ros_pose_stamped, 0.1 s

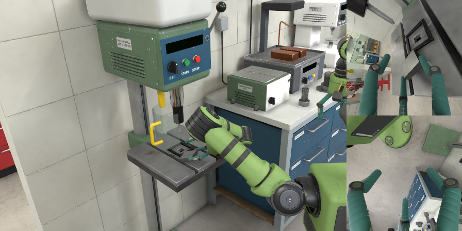R 287 0 251, 0 0 -100, 0 100 0, 102. L 450 482 50, 33 84 -43, 73 -51 -45, 71. Camera -647 438 727, 90 9 -43, 6 -100 -7
right_pose: {position: {x: 0.2871, y: 0.0003, z: 0.2508}, orientation: {x: 0.000, y: -1.000, z: -0.001, w: 0.001}}
right_gripper: {position: 0.1019}
left_pose: {position: {x: 0.4498, y: 0.4817, z: 0.0503}, orientation: {x: -0.797, y: -0.280, z: -0.348, w: 0.407}}
left_gripper: {position: 0.0709}

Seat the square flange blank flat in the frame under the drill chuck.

right_pose: {position: {x: 0.2867, y: 0.0003, z: 0.2508}, orientation: {x: 0.000, y: -1.000, z: -0.001, w: 0.000}}
right_gripper: {position: 0.1020}
left_pose: {position: {x: 0.4693, y: 0.4849, z: 0.0503}, orientation: {x: -0.827, y: -0.181, z: -0.392, w: 0.360}}
left_gripper: {position: 0.0608}
